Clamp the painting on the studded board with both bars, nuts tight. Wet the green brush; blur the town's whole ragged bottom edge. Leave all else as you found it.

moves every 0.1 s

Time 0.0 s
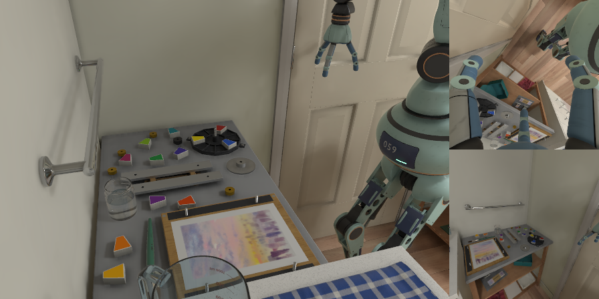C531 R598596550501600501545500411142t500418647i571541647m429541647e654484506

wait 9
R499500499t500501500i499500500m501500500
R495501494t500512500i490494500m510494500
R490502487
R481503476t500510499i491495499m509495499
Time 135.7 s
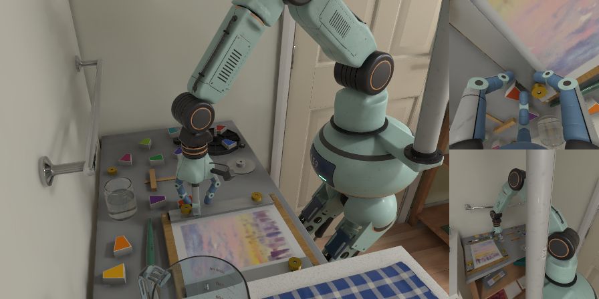C531 R482643418500600500416500447038t500473647i523513646m476513647e533517450

R486500497
R473499495
R468500498
R471500500
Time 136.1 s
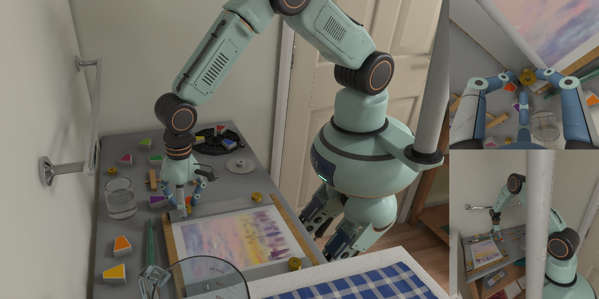C531 R473642417500600501416501446041t500473647i528513647m476513647e529522449

R489500493i494501499
R509500481i498500500
R518500473
R516500473t500503499
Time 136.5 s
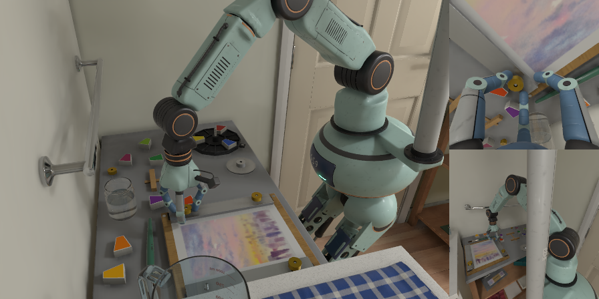C531 R475642409500600501416500446040t500471647i523514647m476513647e530523446

R512501494t500505499
R511500518t500502500
R514499529
R514500527t500499500
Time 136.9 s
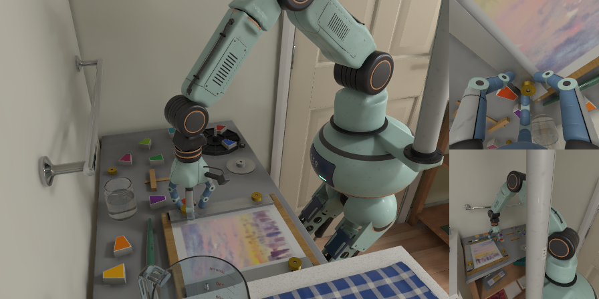C531 R479643414500600500416500446040t500474647i523514647m474518648e532519448

R499500513
R479500500
R469501498
R470500500
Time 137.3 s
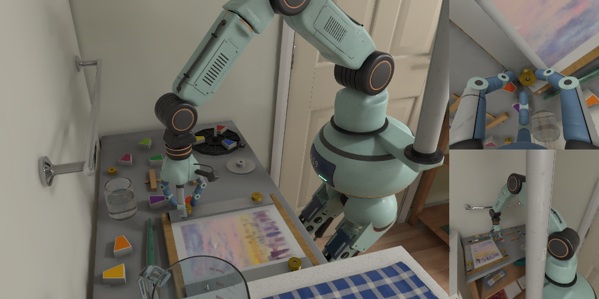C531 R472643417500600500416500446040t500473647i526514648m476513647e530522449

R489500493i495501499
R510500481i498500499
R517500473
R515500473
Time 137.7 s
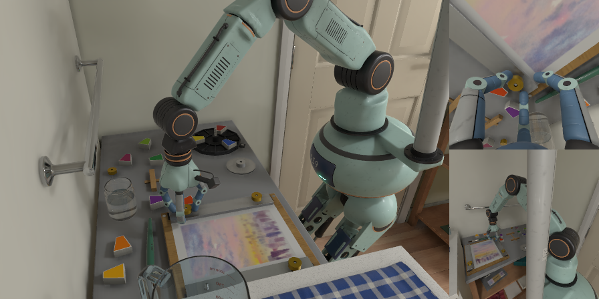C531 R474643409500600501416500446040t500470647i523514646m476513647e530523446

R512501494t500505499i501500500
R512500519t500502499
R514499528t500501500
R514500526
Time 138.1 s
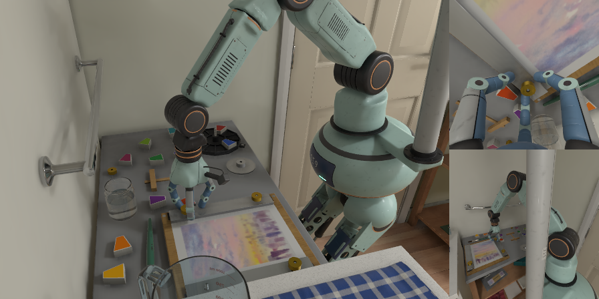C531 R480643416500600500415500447040t500473646i523514646m474516648e532519448

R499500507t500499500
R482500490m502498499
R483501489
hold
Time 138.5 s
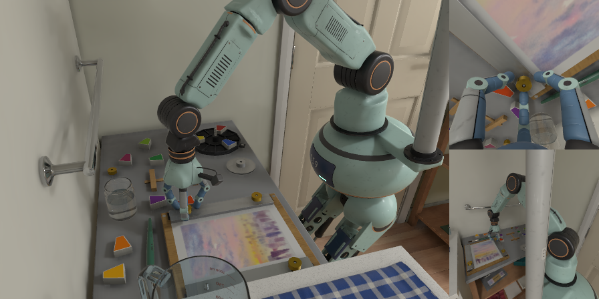C531 R475643414500600501415500447038t500473646i524514646m477513646e530521447

hold
hold
Rm500501500
hold
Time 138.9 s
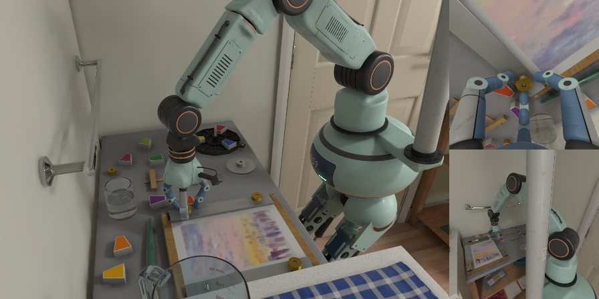C531 R475643414500600500415500447038t500473646i524514646m477513646e530521447

Rt500504500i496497500m504498500
hold
Rt500504500i496498500
R499500500500501500500t500504500i496498500m504497500
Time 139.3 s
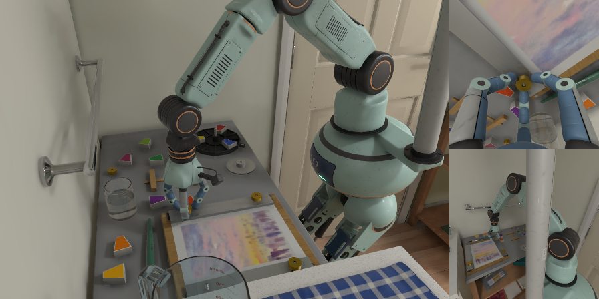C531 R475643414500600500415500447030t500477646i520511647m480511646e530521447

Rt500504500i496498500m504498500
R500500500500501500500t500504500i496498500m504498500
R500500500500504500500t500499500i496497500m504498500
R500500500500520500500t500506497i492495496m508495496
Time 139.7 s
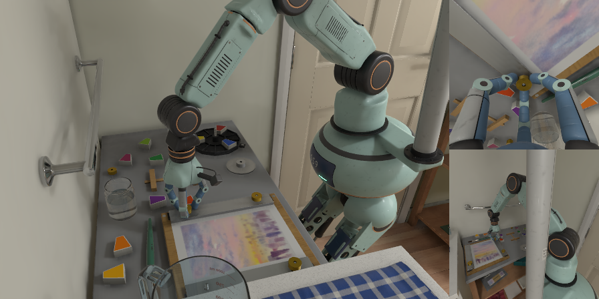C531 R475643414500600500414500450025t500479647i517510647m483510647e530521447

R500500500500537500500t500519490i477487485m522487485
R500500500500545500500t500530483i465481472m534480472
R500500500500544500500t500531481i463481468m536478468
R500499500500528500500
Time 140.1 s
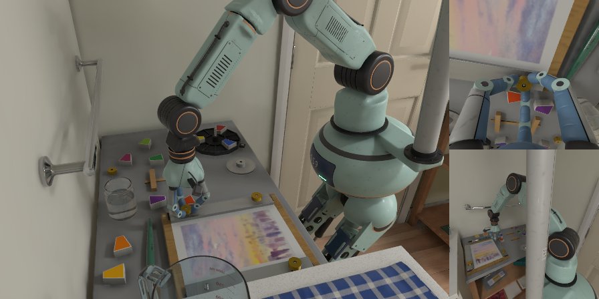C531 R475643414500600501401500513019t500482645i517506646m486511646e530522447

R500499500500510500500t500527484i464485472m532477472
Rt500521488i469490479m525479479
Ri468490479m525478479
Rt500525486i465488475m529477475
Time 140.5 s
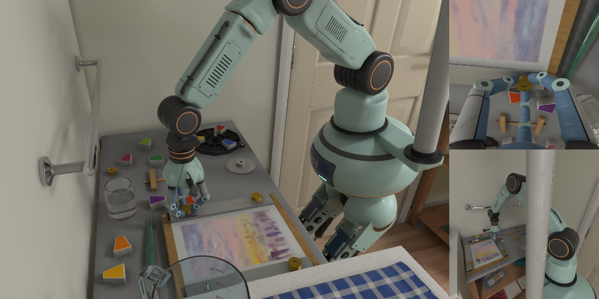C531 R475643414500600501401500517020t500482645i516506646m486511646e530521447

Rt500528483i463485471m532476471
Rt500529481i461485468m534475468
R500498500
Rt500529482
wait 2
R500498500500521500500
R500498500500541500500i461486469m533474468
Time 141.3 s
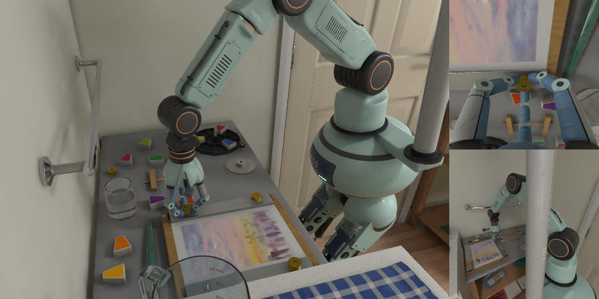C531 R475643414500600501407500537019t500482645i516506646m486511646e530521447

R500498500500548500500
R500498500499545500500
R500498500499529500500i460487468m532473468
Rt500528482i459489468m531471468
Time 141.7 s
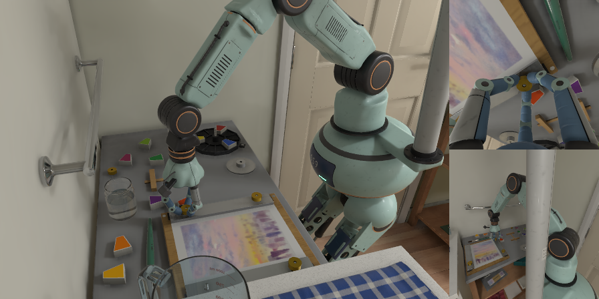C531 R475643414500600500437500577019t500483645i517504645m488513645e530521448

hold
Ri458491468m530469467
R500498500500504500500
R500498500500522500500
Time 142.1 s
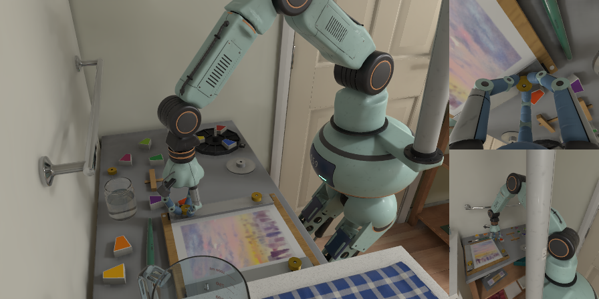C531 R475643414500600500442500582019t500483645i517505645m487513645e530521448

R500498500500540500500t501527482i458492468m530468466
R500498500500548500500
R500498500500546500500t501527483i457494469m529466468
R500498500500529500500
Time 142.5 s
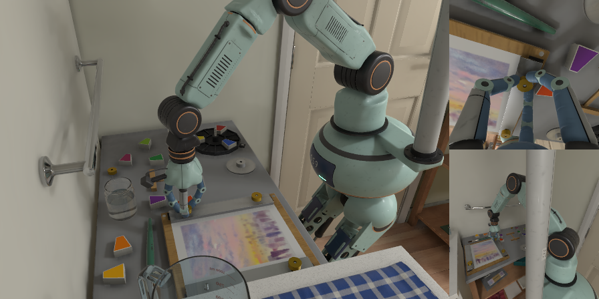C531 R475643414500600500496500600020t500483645i518502645m490516645e530521447

R500498501t501527483i456498469m525462467
Rt501527483i455499469m524461467
R500498501500502500500t502527483i455500469m524460467
Rt502527483m523459467
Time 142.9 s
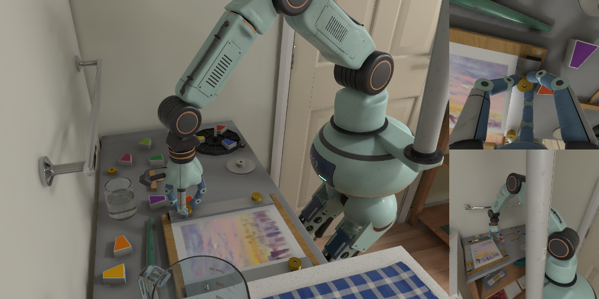C531 R475643414500600500505500600020t500483645i518503645m491516645e530521448

R500498501500503500500t502527483i455500469
R500498500500512500500t502529482i459494470m523459466
R500498500500521500500t502529482i461490471m523459466
R500498499500516500500t502529482
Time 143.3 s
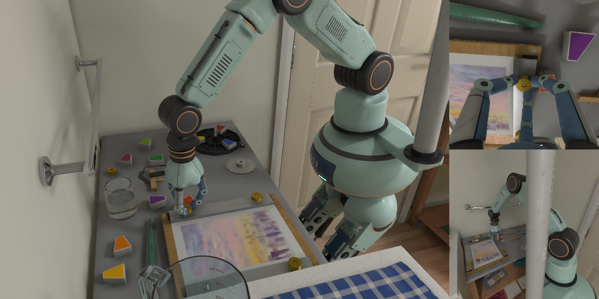C531 R475643414499600500522500598020t500481645i512513645m490515645e530521448

Rt502529482i462489471m523459466
Rt502530481
Rt502530481i463489472
R501498499501504500500t502530480
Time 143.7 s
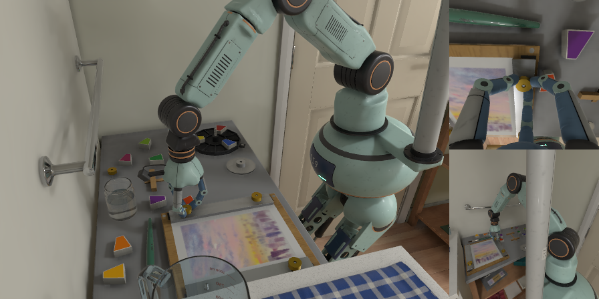C531 R475643414499600500524500597020t500482645i512513645m490515645e530521448

R501498499501514499500t502530480i463488472
R501498499500525499500t502531480
R503498498500530500500t502530481i465489473
R502498497500529500500t502529482i477483480
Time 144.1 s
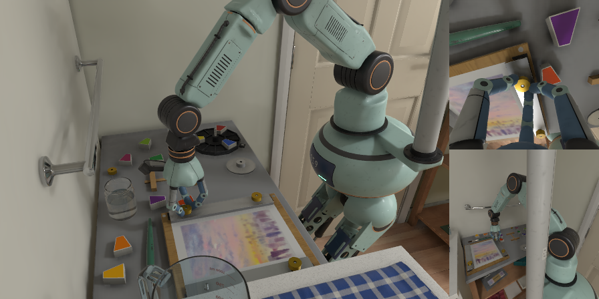C531 R475643415500600501555500583020t500481645i501517641m492515644e530521448

R501498497500518500500t502530482i478471475m520461471
R500498498500508500500t502530481m518461471
Rt501531481m527473471
Rt501532480
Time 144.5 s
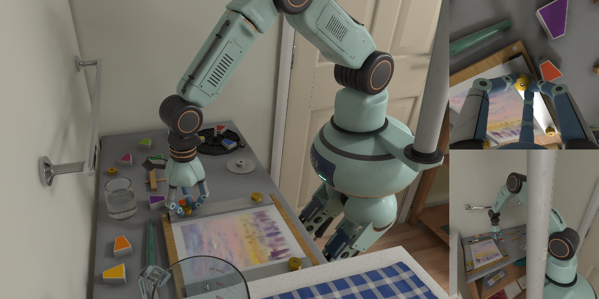C531 R476643415500600500564500577018t500479646i504514642m494514644e531521448

Rt501525487i479483482m521479480
Rt500509497i492492495m507492495
R498499497500500500500t500498500i500499500m498500500
Rt500496500i502500500m496500500
R499499498500497500500t500494500i503500500m495500499
R499500499500482500500t500494500i512499501m491501500
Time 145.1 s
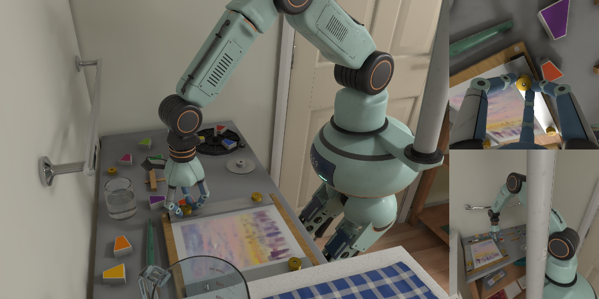C531 R476642414499600500562500578027t500476646i506519643m490518645e531521448

R499500499500466500500t500498501i515499503m489501501
R500500500500457500500i516500503m488496502
R501501500501456500500i509496502m493496501
R500500500501456500500i504496501
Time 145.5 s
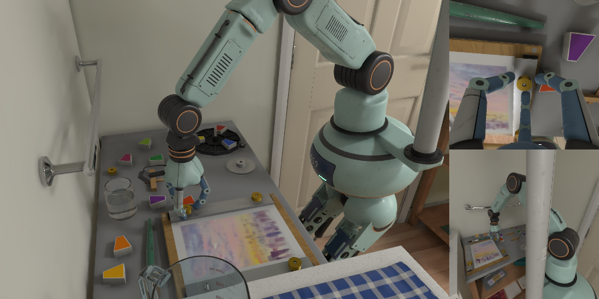C531 R475642414500600500510500600038t500474647i523517646m478515646e531521448

R500500500500456500500t500499500i500497501
R500500500500457500500m499499501
R500500500500456500500m499499500
R500500500500456500500
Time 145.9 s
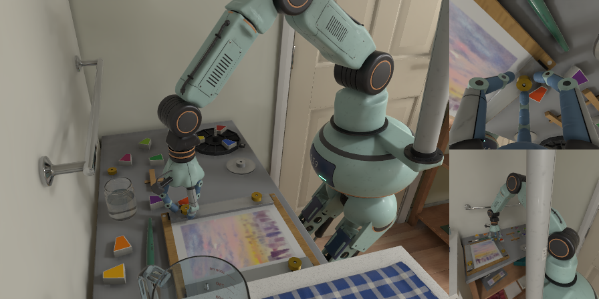C531 R475642414500600501446499584038t500473647i523514647m477514647e531521447

R500500500500456500500
R500500500500456500500
R500500500500456500500
R500500500500457500500
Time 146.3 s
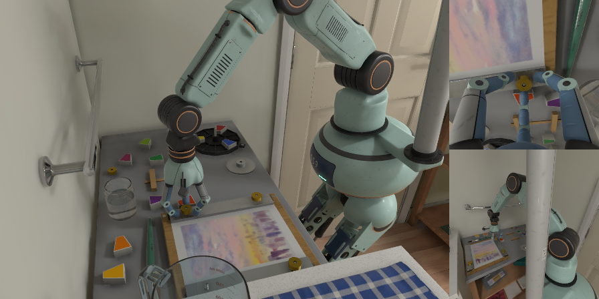C531 R475642414500600501406500534038t500473647i523514647m477513646e531521447

R500500500500456500500
R500500500500456500500
R500500500500456500500
R500500500500456500500
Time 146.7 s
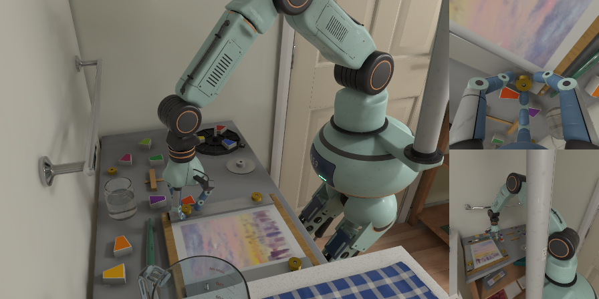C531 R475642414500600500403500476038t500473647i523514647m477513646e531521448

R500500500500456500500
R500500500500456500500
R500500500500460501500
R500500500500475501500
